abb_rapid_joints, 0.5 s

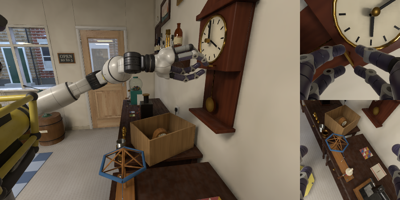R joints 35 111 37 116 -39 84 -99, 332 -412 1475, 64 47 -61, 74 -60 31, 202, tips 29 -117 235, 29 116 235, -29 116 235, -29 -116 235. L joints 112 5 -84 71 -153 62 40, 1020 -105 1452, 99 -16 -2, -7 -54 84, 22, tips 30 24 235, 29 -24 235, -29 -24 235, -29 24 234. Torso joints 526. Camera 568 -713 1479, 28 92 -29, 95 -30 -1
T_ROB_R: MoveAbsJ [34.6,110.7,36.8,115.7,-38.7,83.6,-99.1], vmax, fine, tool0;
T_ROB_R: g_MoveTo 201.7;
T_ROB_R: Set_thumb [29.5,-116.6,234.7];
T_ROB_R: Set_index [29.5,116.4,234.7];
T_ROB_R: Set_middle [-29.5,116.4,234.7];
T_ROB_R: Set_ring [-29.5,-116.4,234.7];
T_ROB_L: MoveAbsJ [111.5,4.8,-83.7,70.7,-152.7,61.6,40.1], vmax, fine, tool0;
T_ROB_L: g_MoveTo 22.5;
T_ROB_L: Set_thumb [29.6,24.1,234.9];
T_ROB_L: Set_index [29.5,-23.9,234.8];
T_ROB_L: Set_middle [-29.5,-24.0,234.6];
T_ROB_L: Set_ring [-29.5,23.6,234.3];
Set_torso [526.3];

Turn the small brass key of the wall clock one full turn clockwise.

T_ROB_R: MoveAbsJ [34.5,110.7,36.8,115.7,-38.8,83.5,-99.1], vmax, fine, tool0;
T_ROB_R: Set_index [29.5,116.3,234.7];
T_ROB_R: Set_middle [-29.5,116.3,234.7];
T_ROB_L: MoveAbsJ [108.4,4.7,-80.3,71.4,-156.9,62.8,67.7], vmax, fine, tool0;
T_ROB_L: Set_index [29.5,-24.1,234.8];
T_ROB_L: Set_middle [-29.5,-24.1,234.5];
T_ROB_L: Set_ring [-29.5,24.5,234.7];
